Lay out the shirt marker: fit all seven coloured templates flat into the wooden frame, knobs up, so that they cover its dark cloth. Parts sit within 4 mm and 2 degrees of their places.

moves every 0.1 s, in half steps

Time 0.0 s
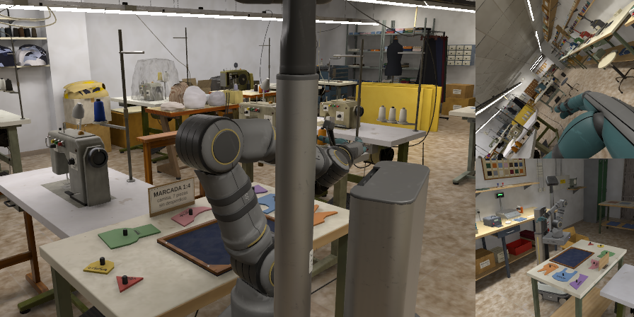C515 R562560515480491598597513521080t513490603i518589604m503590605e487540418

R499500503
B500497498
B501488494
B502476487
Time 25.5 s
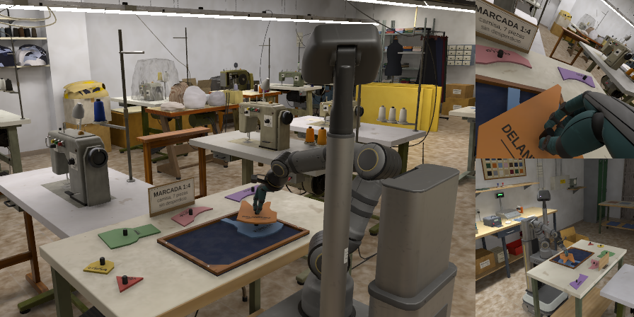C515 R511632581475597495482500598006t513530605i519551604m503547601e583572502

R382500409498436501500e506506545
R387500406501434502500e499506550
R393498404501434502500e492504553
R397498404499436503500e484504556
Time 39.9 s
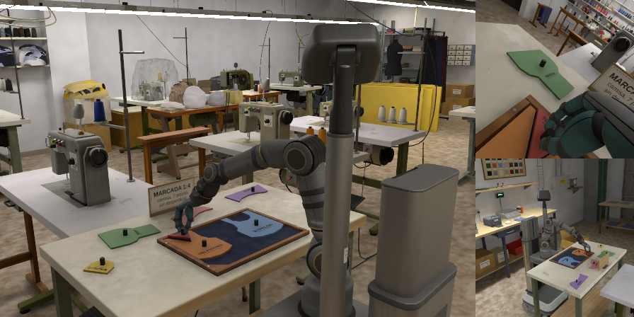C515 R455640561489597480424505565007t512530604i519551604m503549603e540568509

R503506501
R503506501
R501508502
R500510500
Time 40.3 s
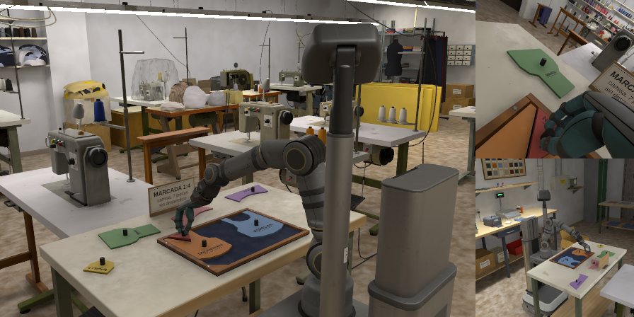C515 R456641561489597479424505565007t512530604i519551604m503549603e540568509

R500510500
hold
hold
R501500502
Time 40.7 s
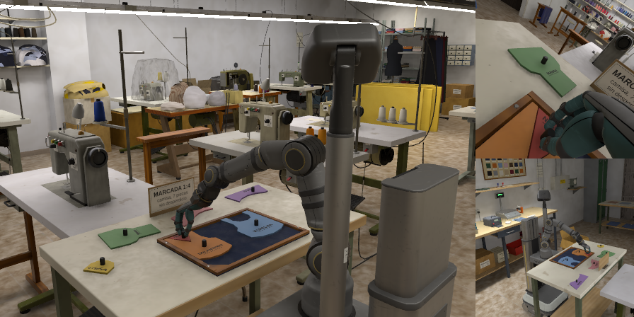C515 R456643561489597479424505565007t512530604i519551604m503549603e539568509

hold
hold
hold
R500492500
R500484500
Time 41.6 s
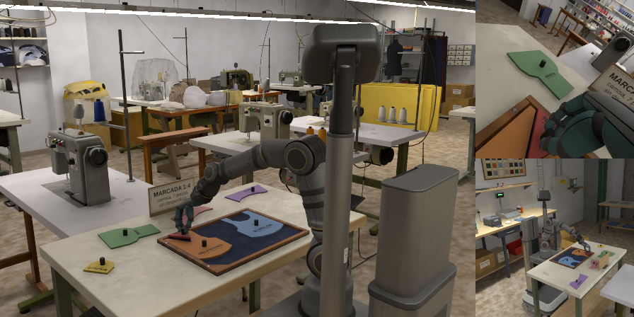C515 R456640561489597479424505565007t512530604i519551604m503549603e540568509

hold
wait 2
R500502500502500499500
R500504500504500498500
R500506500
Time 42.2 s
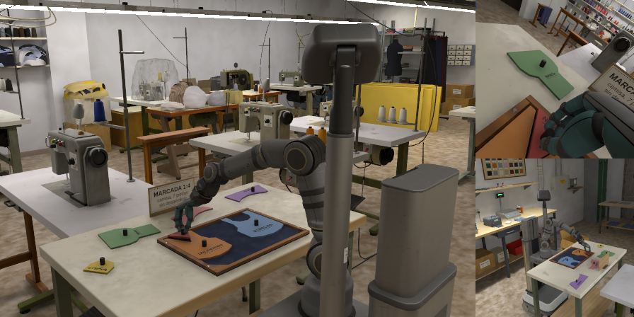C515 R455640561490597480424505565007t512530604i519551604m503549603e540568509

R501508502
R503510501
R503512501
R501510502
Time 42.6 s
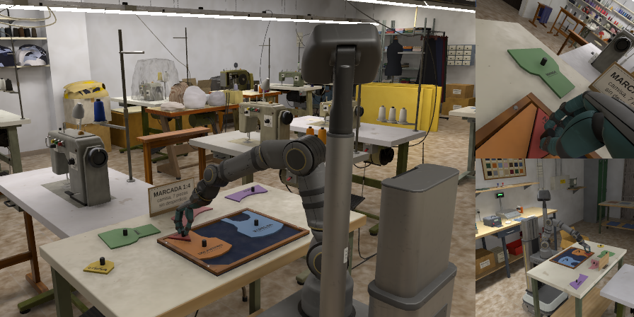C515 R456642561490598481424505565007t512530604i519551604m503549603e540568509

R501508502
hold
hold
hold
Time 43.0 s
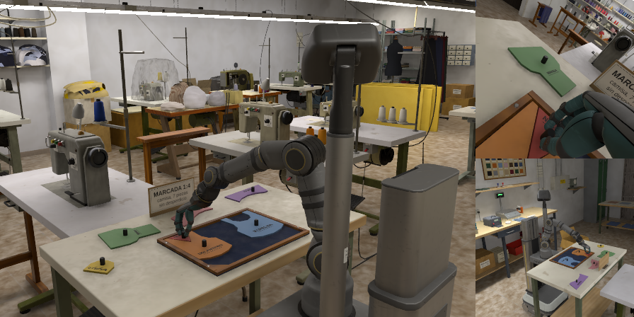C515 R456643561490598481424505565007t512530604i519551604m503549603e539568509

Rt500505498i500497499m500497498
R500500500t500502500i500499500m500499500
Rt500499500i500501500m500501500
R498496501t500499500i500502500m500502500
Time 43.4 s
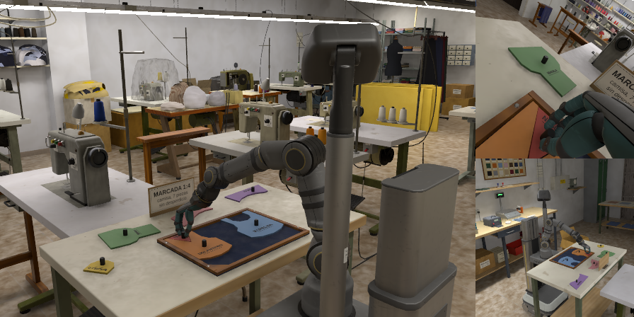C515 R456643561490598481424505565009t512529605i519552605m503549603e539568509

R496482502t500498500i500502500m500503500
R491464504501502502500t500497500i500503500m500503500
R471454508498506505500t500493500i500506500m500507501
R443454513493510509500t501487500i500512501m501513502
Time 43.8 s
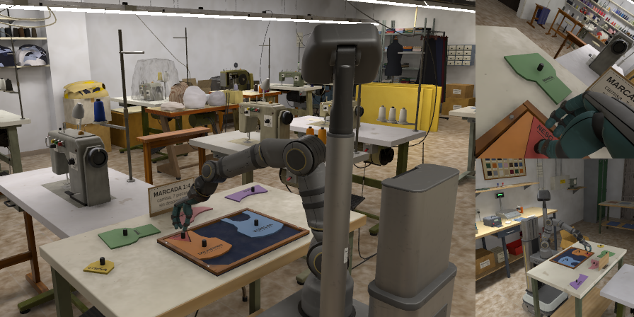C515 R453637562488597481425504566018t512525605i519556604m503554603e540568509

R410470518488516518500i500510501m502511502
R388486523484520524500i501505501
R378502525488522522500i501501500e410544518
R376510526492522516500
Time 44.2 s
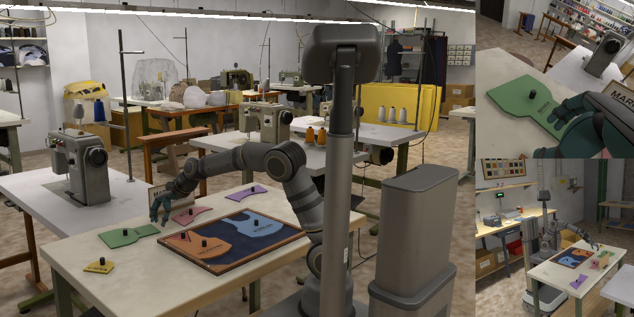C515 R433634565474593475433501574036t512515605i520563605m505563605e528573513

R382516523497520508500
R394518521500520504500
R410516518501516502500
R426512514501514502500
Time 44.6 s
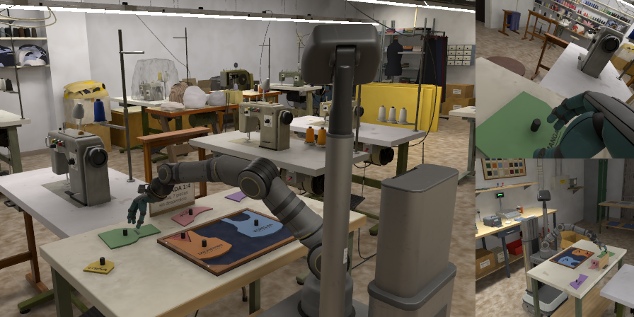C515 R415637569470593477442501581036t512515605i520563605m505564605e512585514

R444508510501510502500
R460504508501508502500
R478500505
hold
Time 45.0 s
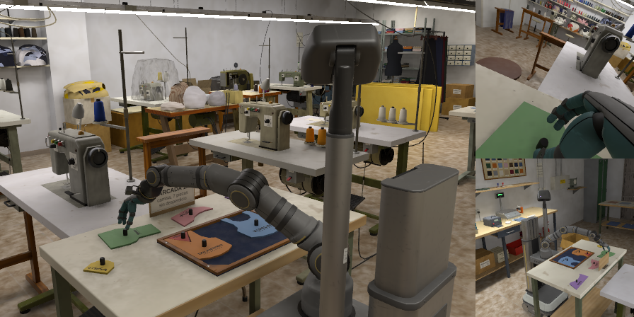C515 R408638570469593479445500584036t512515605i520563605m505564605e505593516

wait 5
R503498501
hold
hold
hold
R501508502t500506500i500495500m501496500
R501518502
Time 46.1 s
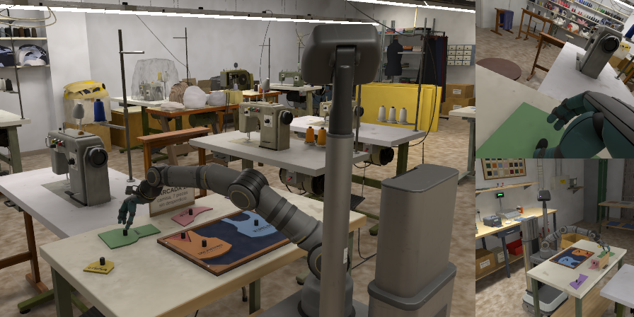C515 R408638570468592479445500584035t512515605i520563605m505563605e505592516

R501528502t500506500i500495500m500496500
R501530502t500505500i500496500m500496500
R501524502t500502500i500499500m499500500
R501518502t501506499i499497500m500498500
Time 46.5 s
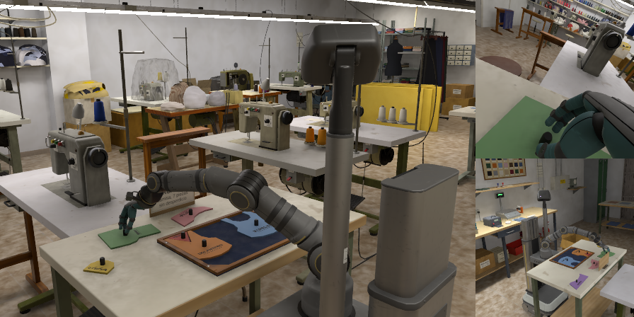C515 R408643570468592479445500584024t513522605i520557605m505559605e504593516

Rt500500499i499500500m500499500
Rt500504499i500498500m500498500
Rt500499500
Rt500501500
Rt500505499i500497499m500497499
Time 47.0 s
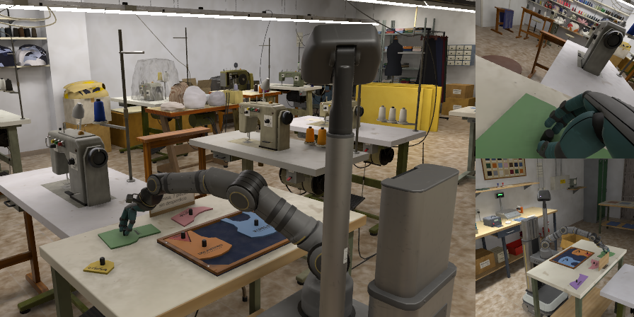C515 R408644570468592479445500584019t513525604i520555605m505557605e504593516

Rt500504500i498497500m498497500
Rt500505500i498494498m499494498
Rt500505500i498494498m499494497
Rt501506500i499494498m500494497
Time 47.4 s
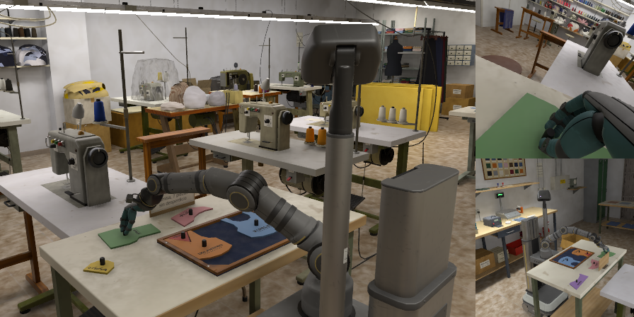C515 R408644570468592479445500584009t513529604i518551604m504551603e504593516

Rt500507499i500494498m500494498
Rt500508499i500494498
Rt500510497m500495498
Rt500511497
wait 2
R502492499501500497500
R502484499503500497500
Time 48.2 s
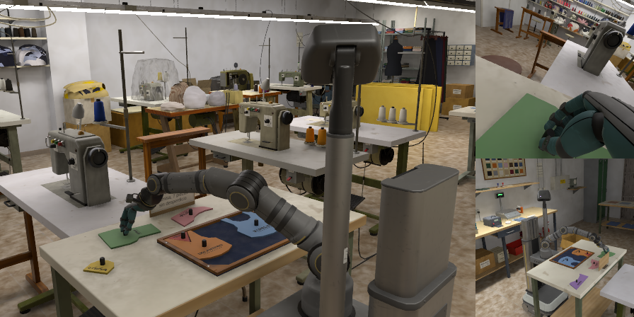C515 R408644570469593479445500584007t513529605i519550604m504549603e504593516

R500470500504500494500
R500458500504500494500
R501454502504500494500
R501454502503500497500
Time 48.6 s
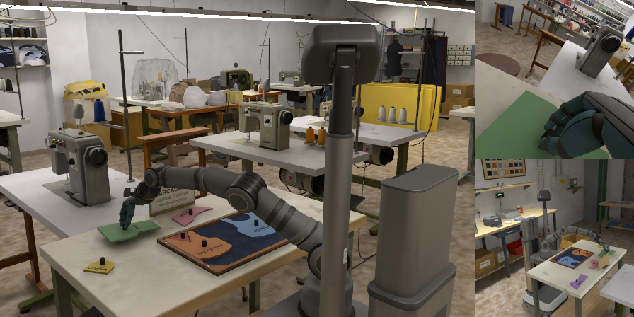C515 R408639570472594481445500584007t512529605i519550604m504549603e504594516

R501464502
R501474502
hold
hold
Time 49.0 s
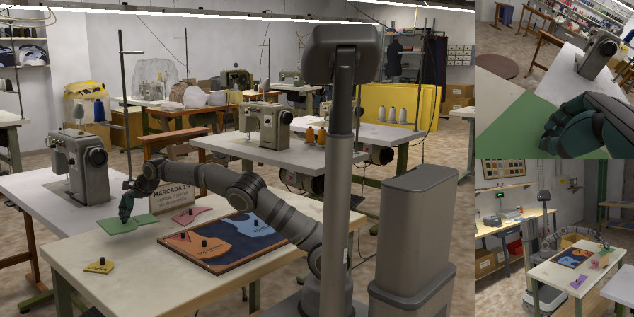C515 R408633570473595482445500584007t512529605i519550604m504549603e504594517

hold
R516494502500508500500
R536490502500518500500
R562490502501534497500
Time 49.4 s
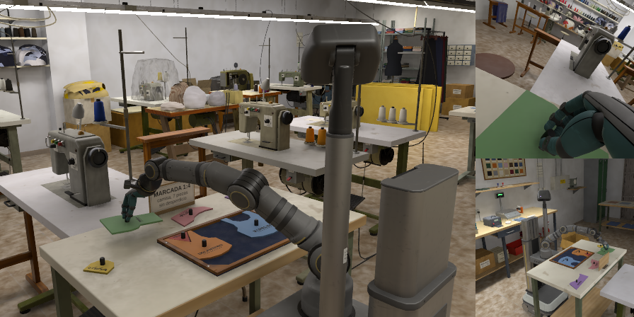C515 R411633570472595484451500587007t512529605i519550604m504549603e505592515

R581494503501544497500
R599498504500554496500
R611498506500560494500
R615498506500564494500
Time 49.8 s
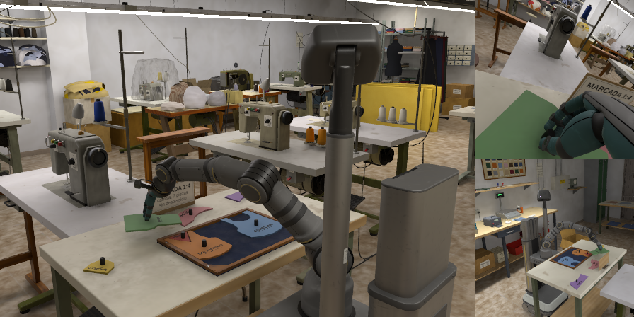C515 R428632571470595494481501598007t512530605i519550604m504549603e511583503

R615498506500564494500e524482434
R615498506500566496500e521488437
R615498506500566496500
R615498506501566497500
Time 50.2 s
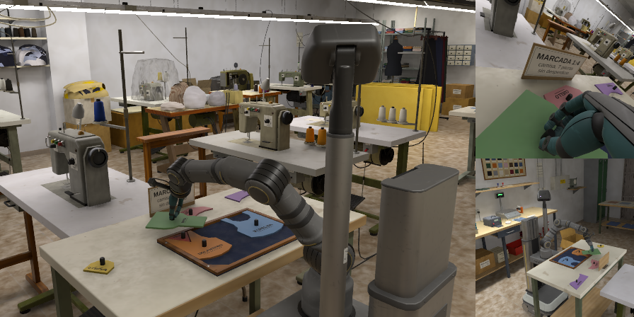C515 R448632572472596505520501598007t512530605i519550604m504549603e516580492

R615498506501564497500
R613498507499564498500
R611500506499564498500
R604500506499560498500
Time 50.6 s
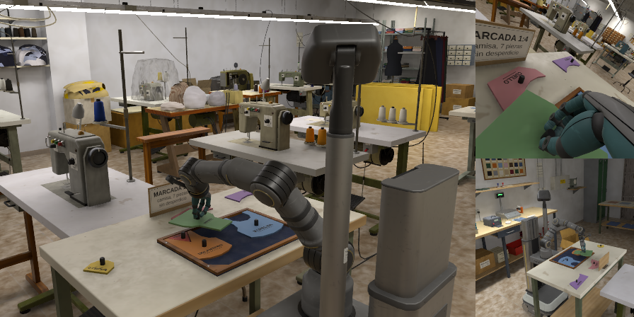C515 R468632573476596515555501583007t512530605i519550604m504549603e519579486

R596504506501554497500
R578518504501544497500
R558532504499534498500
R536538502500520500500
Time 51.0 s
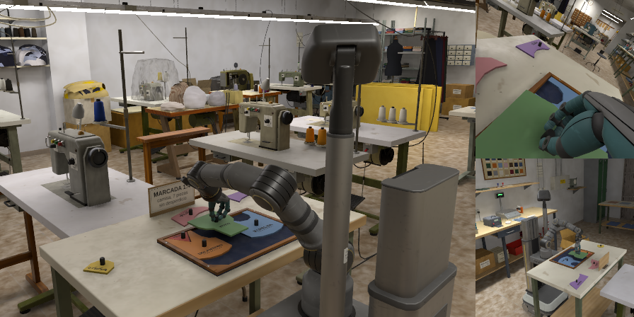C515 R481636574481596520575501566007t512530605i519550604m504549603e518581482

R519532503500510500500
R507520501
hold
hold
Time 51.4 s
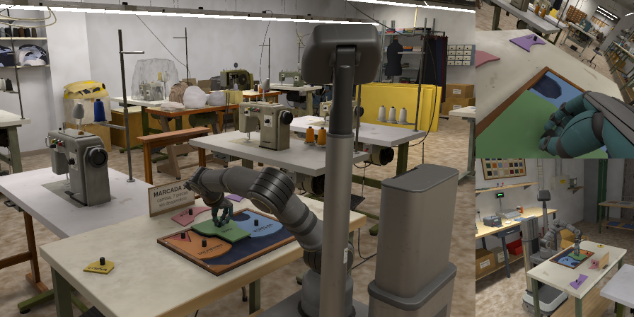C515 R482639574482596521576500564007t512530605i519550604m504549603e517582482

hold
hold
hold
R499500503
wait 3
R501500502499502498500
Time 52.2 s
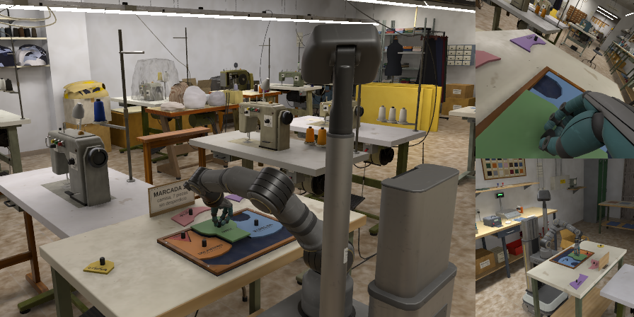C515 R482639574482596521576500565007t512530605i519550604m504549603e517582482

R501502502497502499500
hold
R503504501
R503506501
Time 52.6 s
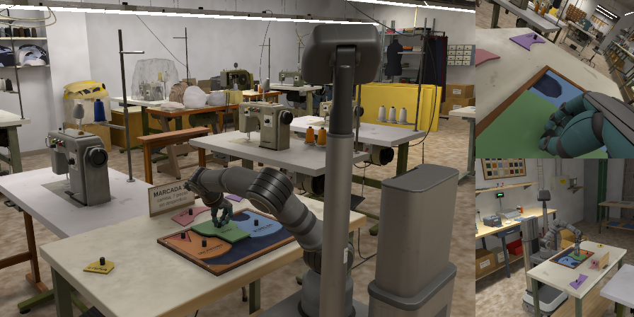C515 R482640574482596520577501564007t512530605i519550604m504549603e516582482

R503508501
R501510502
R501512502
R501510502
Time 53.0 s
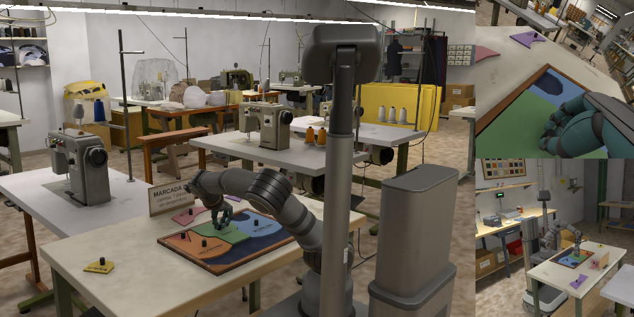C515 R482642574482596520577501564007t512530605i519550604m504549603e516583482

R500508500
hold
hold
R501500502
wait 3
R501502502t500508498i500496499m500496498
Rt500503499i500499499m500499499
Rt500499500i500501500m500501500
R501498502t500499500i500502500m500502500
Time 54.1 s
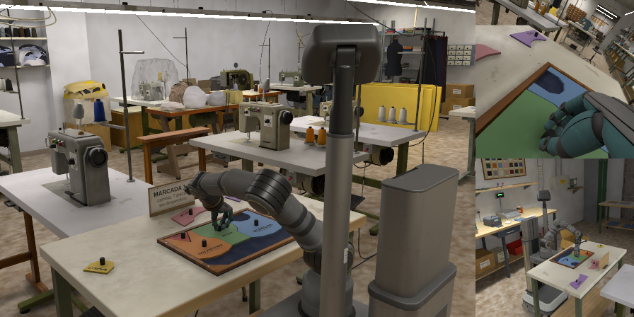C515 R482643574482596520577501564008t512529605i519550604m503549602e515583482

R498480505t500498500i500502500m500502500
R493458514t500497499i500503500m500503500
R475450539503494503500t500493500i500506501m500506501
R455456569507488506500t500487499i500513501m501513502
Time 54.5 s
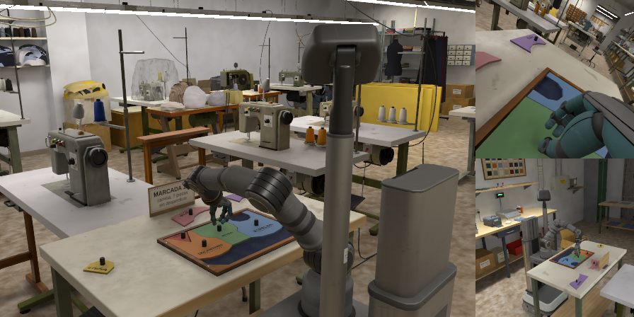C515 R481638576482596521577501564015t512526605i519554604m503553602e516582484

R435476599510482509500i501511501m501512502
R425492616511480511500t501492500i501507501m501507502
R422510619509480507500m501502501
R426518613504480505500
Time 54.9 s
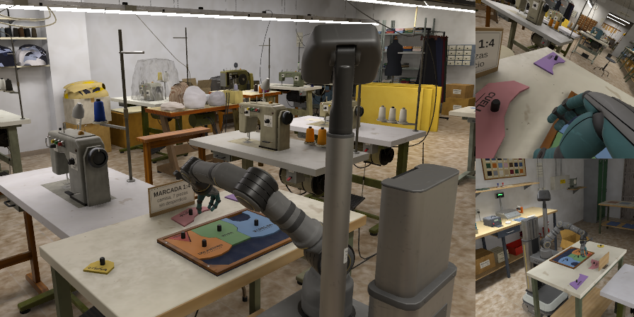C515 R468635594475594524569500572037t513515604i520564605m504564605e508587498

R435520599501484502500
R446516583501486502500
R459512563501488502500t500501500
R471506545
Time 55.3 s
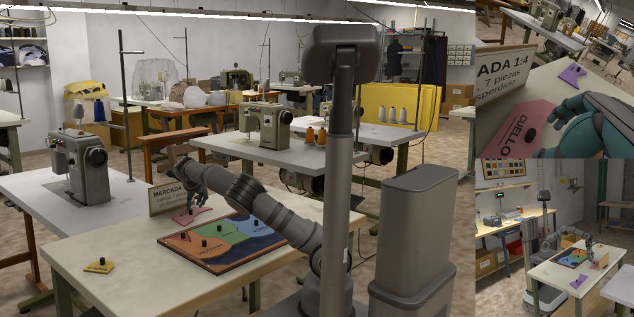C515 R458638610473594522562500578037t513514605i520564606m505564605e502595514

R485502526501494502500
R494500511
hold
hold
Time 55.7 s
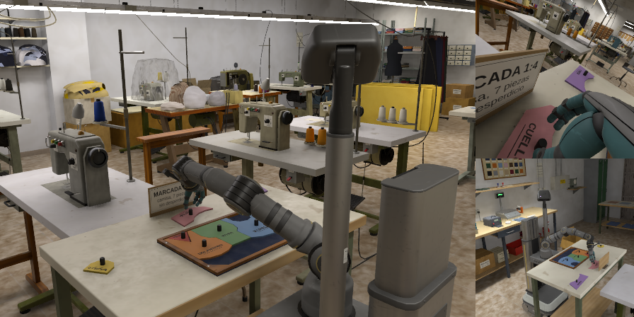C515 R456639613472594521560500580036t513515605i520564606m505564605e502597517

hold
R500508500501500502500t500503500i500496500m500498500
R498516501t500505500i500494500m500496500
R498524501t500505500m500496500
R500526500t500505500i500494500m500496500
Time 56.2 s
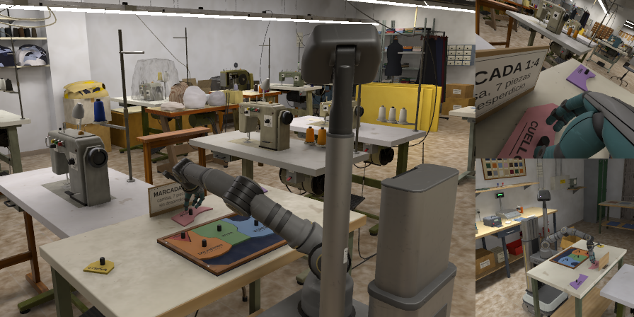C515 R456641613471593522560500580029t513519605i520559606m505560605e502597517

R500522500t500504500m500496500
R500516500t500503499m500499500
Rt500508498i500496499m500497499
Rt500501500i500499500m501500500
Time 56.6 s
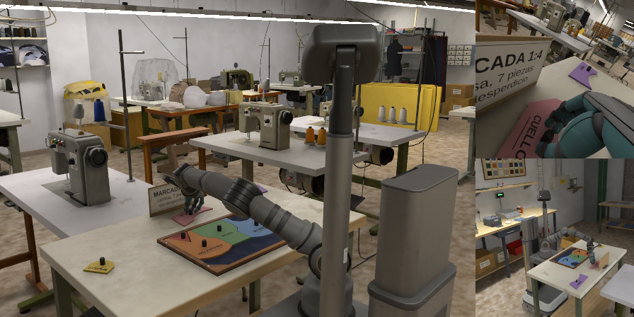C515 R455644613471593522560500580020t513523604i520555605m505557605e501598516

Rt500503499i500498499m500498499
Rt500505499i499497499m500497499
Rt500498501i500502500m500499501
Rt500502501i498498500m499497501
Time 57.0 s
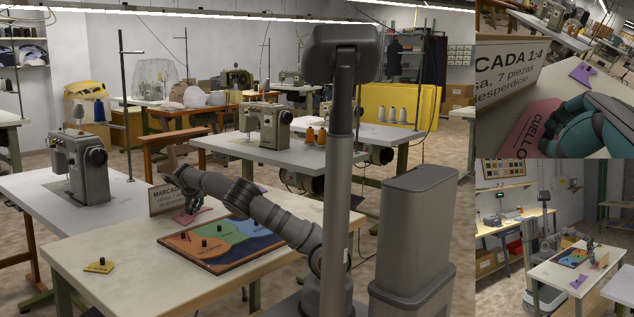C515 R455644613471593522560500580015t513526604i520553605m505555605e501598516

Rt500504500i499495498m499495498
Ri499495499m499495498
Rt500506499i499495498m499495498
Rt500506499i499495498m499495498
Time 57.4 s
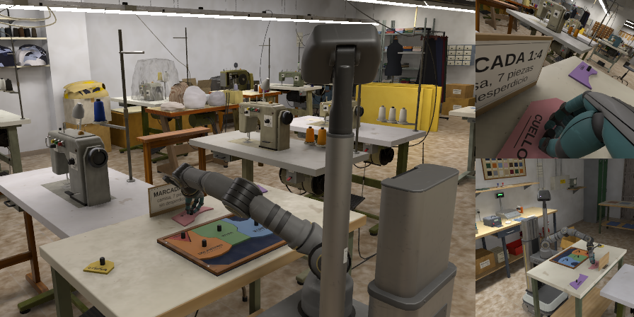C515 R455644613471593522560500580009t513529604i518550604m504550603e501598516

Rt500506499m499495497
Rm500495498
Rm500495498
Rt501507498
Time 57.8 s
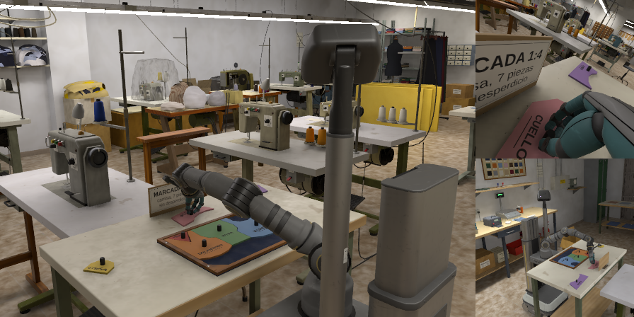C515 R456644613471593522560500580008t513528605i518549603m503548602e501598516

hold
hold
R501492502499500498500
R501484502497500497500
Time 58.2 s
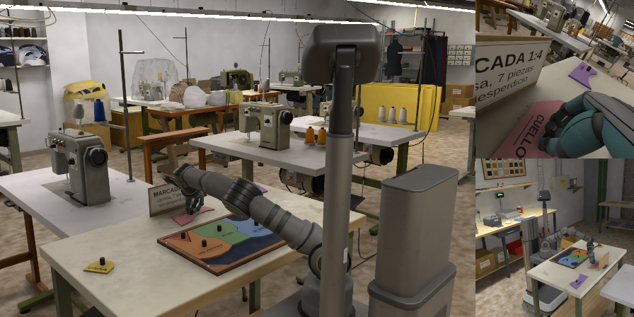C515 R455644613472593521560500580007t513528605i518549603m503548602e501598516

R501470502496500495500
R500460500496500495500
R501454502496500495500
R501456502496500495500
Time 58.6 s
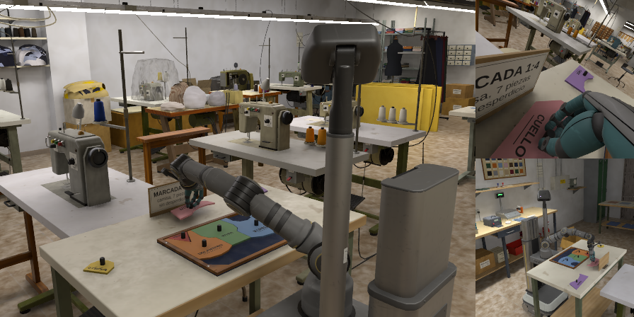C515 R455637613475595519560500580007t513528605i518549603m503548602e502598519

R501466502
R500476500
hold
hold
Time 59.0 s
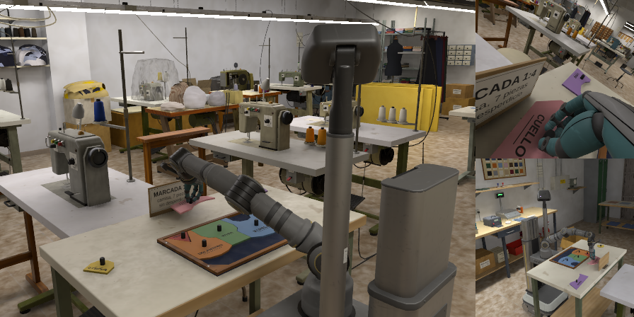C515 R455633613476595518561500580007t513528605i518549603m503548602e503598522

hold
R506496493500492500500
R509494485500482500500
R516494472500468500500
R521496463500458500500
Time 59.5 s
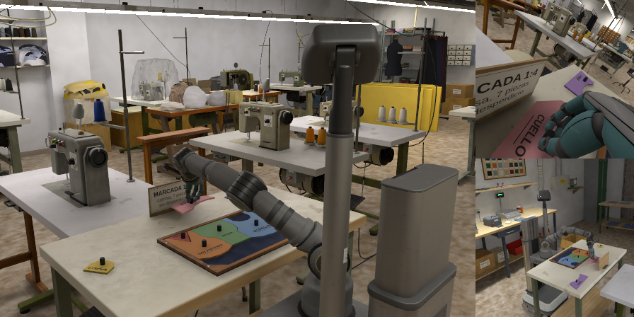C515 R457633610474595516553500585007t513528605i518549603m503548602e505593517

R528498454501448502500
R530500448501442502500
R532500446501438502500
R530502446500438500500
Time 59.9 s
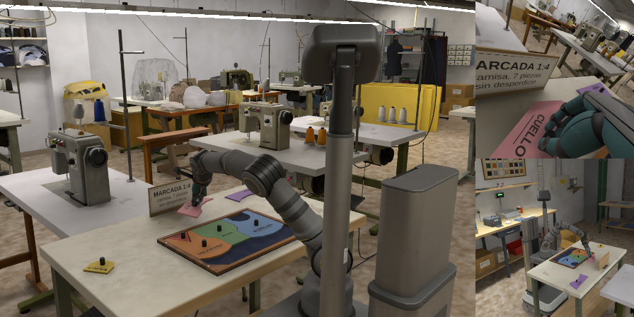C515 R461633601469595507522500598007t513528605i518549603m503548602e516579508

R530500446500438500500
R530502446498438501500
R530500446498438501500
R530500448499438503500
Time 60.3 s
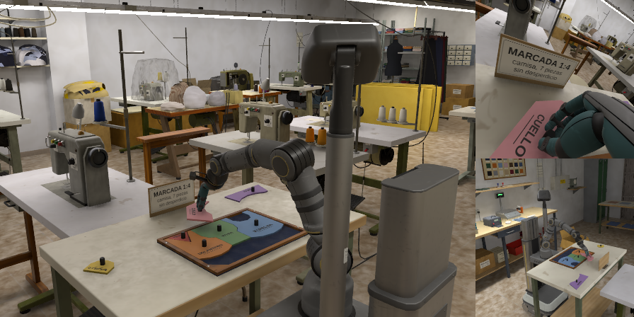C515 R466633591469595495484500599007t513528605i518549603m503548602e534570508

R528498447499438503500
R528498447498438501500
R528498447498438501500
R528498447498438501500
